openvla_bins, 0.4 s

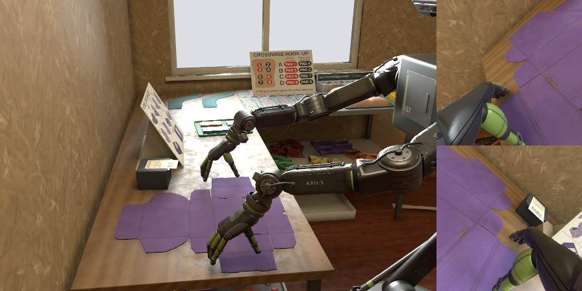R 10 111 1547, 10 93 37, -99 11 -2, 96, tips 15 -12 123, 21 106 124, 4 106 125, -13 107 122, -28 104 102. L 45 282 1117, 11 93 35, 99 -12 1, 96, tips 15 12 123, 21 -106 124, 4 -106 125, -13 -107 122, -28 -104 102. Base. Camera 1447, -2 -93 -36

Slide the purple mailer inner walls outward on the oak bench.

128 136 131 128 128 128 255 128 128 128 128 128 128 128 128 128 128 128 128 128 128 128 128 136 131 128 128 128 255 128 128 128 128 128 128 128 128 128 128 128 128 128 128 128 128 128 128
